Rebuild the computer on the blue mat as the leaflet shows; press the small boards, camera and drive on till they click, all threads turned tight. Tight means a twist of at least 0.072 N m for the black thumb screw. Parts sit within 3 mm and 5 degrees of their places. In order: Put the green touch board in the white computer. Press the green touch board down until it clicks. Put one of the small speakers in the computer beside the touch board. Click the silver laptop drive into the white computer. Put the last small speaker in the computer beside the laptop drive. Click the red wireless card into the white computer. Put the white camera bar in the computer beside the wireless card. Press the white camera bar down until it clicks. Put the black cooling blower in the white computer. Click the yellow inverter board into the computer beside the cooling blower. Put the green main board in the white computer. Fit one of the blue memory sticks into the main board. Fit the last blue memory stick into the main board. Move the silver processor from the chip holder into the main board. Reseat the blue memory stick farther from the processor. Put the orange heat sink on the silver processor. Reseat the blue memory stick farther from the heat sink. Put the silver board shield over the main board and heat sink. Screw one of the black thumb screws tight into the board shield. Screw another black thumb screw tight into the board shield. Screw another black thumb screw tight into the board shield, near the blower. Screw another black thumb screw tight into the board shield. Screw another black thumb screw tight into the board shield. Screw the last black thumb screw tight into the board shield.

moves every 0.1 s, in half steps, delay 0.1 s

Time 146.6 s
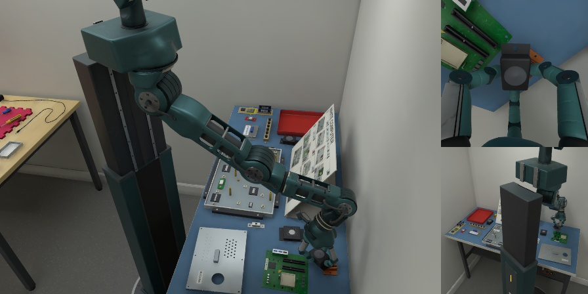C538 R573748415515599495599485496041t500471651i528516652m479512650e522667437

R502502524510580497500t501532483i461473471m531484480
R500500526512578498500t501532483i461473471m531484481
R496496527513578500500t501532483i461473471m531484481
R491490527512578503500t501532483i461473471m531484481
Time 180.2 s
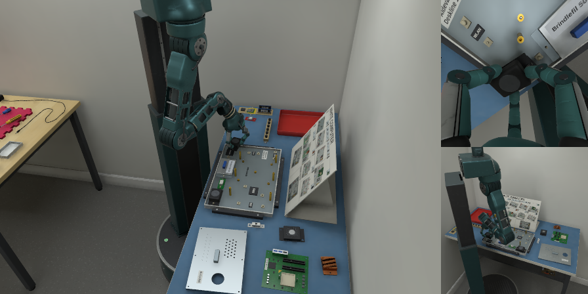C538 R506747568501600501400502493042t500469651i523513650m473515650e449695513

R481520489503484499500i475482485m532474478
R493514495i475482485m532474478
R499508502i476482485m532474477
R502504501i476482485m532474477
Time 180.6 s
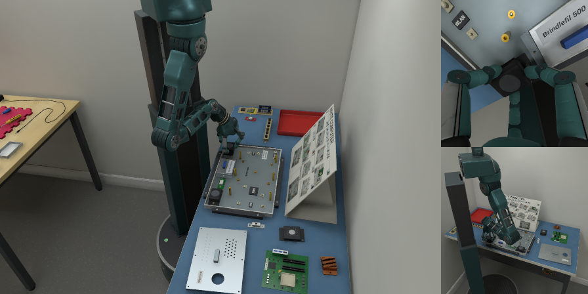C538 R501751565502600502402502479042t500469651i523513650m473515650e445690506

Ri476482485m532473477
Ri476482486m531473478
Ri477482486m531473477
Ri477482486m531473477
Rt500533482i477482486m531473477
R500504500498500499500i477483486m531473477
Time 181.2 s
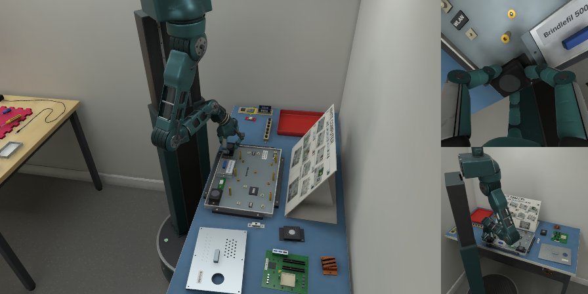C538 R501751565502600502402502479042t500469651i523513650m473515650e445691506

R499506502496500495500i478483487m531472477
R500508500t499532483i478483487m531472477
R500508500i478483487m531472477
R500512500i478483487m531472477
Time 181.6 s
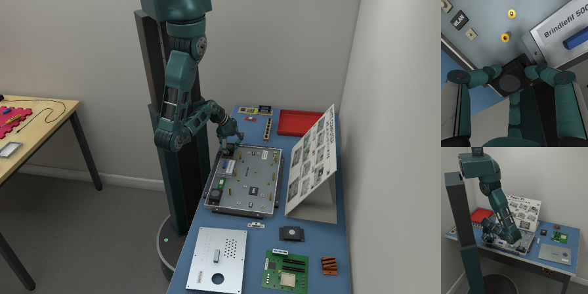C538 R501753565504600500402504479042t500469651i523513650m473515650e448691505

R499514502t499533482i479483488m531472477
Ri479483488m531472477
Rt499532483i479483488m531472477
Ri480483488m530471477
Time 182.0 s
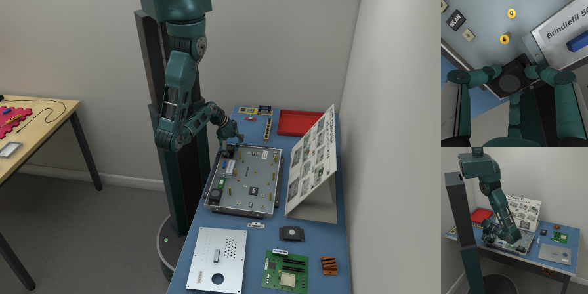C538 R501755565504600500402504479042t500469651i523513650m473515650e448691505

Ri480483488m530471477
Rt500526488i484487492m527480484
Rt500509497i494495498m509491497
R500500500t500499500i500500501m500500501
Rt500499500i501500500m499501500
R501500498t500499500i501501500m499501500
Rt500499500i502501500m499501500
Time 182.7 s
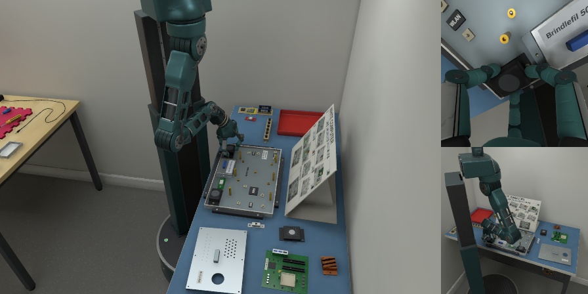C538 R501754565504600500402504479047t500466652i524514650m472516651e448691505

R500498500m499501500
R500488500
R500474500
R500460500
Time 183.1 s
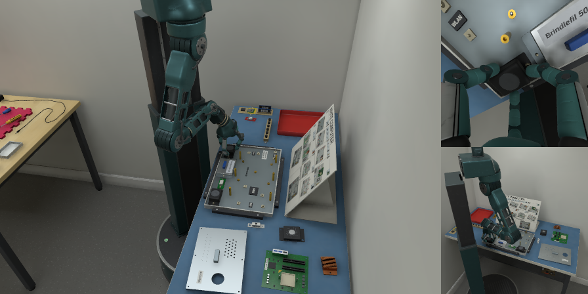C538 R501753565504600500402504479050t500465652i525515650m470517651e448691505

R500456500
R500470500i504502501m499500501
Rt500499500i505503501m498501501
Ri506503501
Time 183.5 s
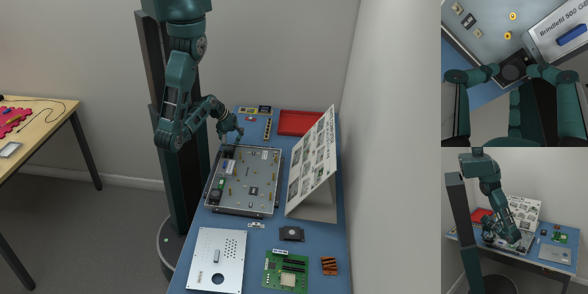C538 R501746565504600501402504479051t500465652i527516651m470517651e447691505

Rt500498501
Ri503502501m499501501
Rt500492503i507504503m493504503
Rt500479504i520511505m480511504
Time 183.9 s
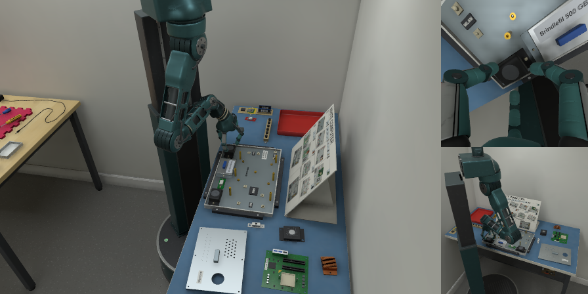C538 R501746565504600500402504479058t500463653i532518652m468518652e448691505

Rt500464502i532519502m468519502
Rt500464499i534520498m466520498
Rt500473496i524514496m476514496
hold
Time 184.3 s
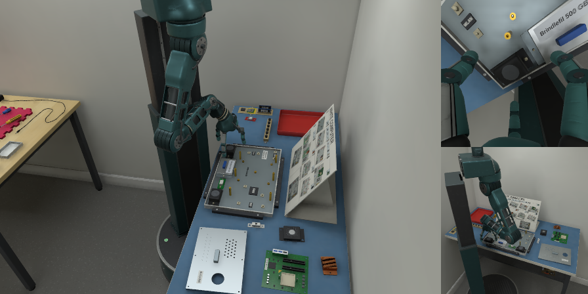C538 R501746565504600500402504479135t500425655i565538655m435538655e448691505

hold
hold
hold
R510490510500504500500t500506500i498499500m502499500
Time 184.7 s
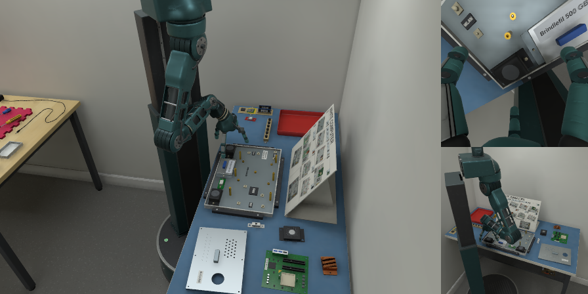C538 R501746565504600500402504479148t500416653i573542653m427542653e448691505

R521480522501510503500t500513500i493496500m507496500
R536482536501518503500i490494500m510494500
R547492549499526504500t500509500i491495500m509495500
R559498562499532504500t500505500i491495500m509495500
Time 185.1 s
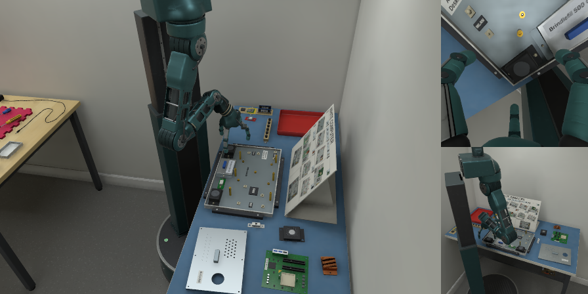C538 R506743570503600501401503488130t500428653i564537653m436537653e450694512

R568500568499534504500t500505500i491495500m509495500
R571502570499536502500t500504500i491495500m509495500
R569502569500538500500t500506500i491495500m509495500
R570504572500538500500t500507500i491495500m509495500
